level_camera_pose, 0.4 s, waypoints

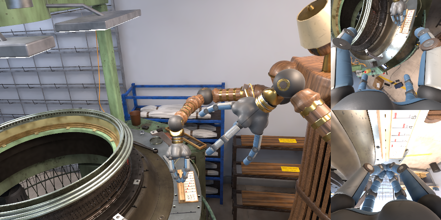R 12 891 1106, 1 88 -47, 71 -34 -62, 6, tips 0 -12 180, 12 0 180, 0 14 180, -13 0 180. L 171 487 815, -55 76 34, 57 4 82, 195, tips 0 110 179, 110 0 179, 0 -110 179, -110 0 179. Camera 996, -3 41 91, 100 7 0
R503723526501588453571466438006t500500500i500500500m500500500r500500500 L543622454445576534557504582195t500500500i500500500m500500500r500500500

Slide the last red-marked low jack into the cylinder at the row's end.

R503721526501589454571466438000t500506498i492500497m500492497r508500497 L543622454445576534557505582195
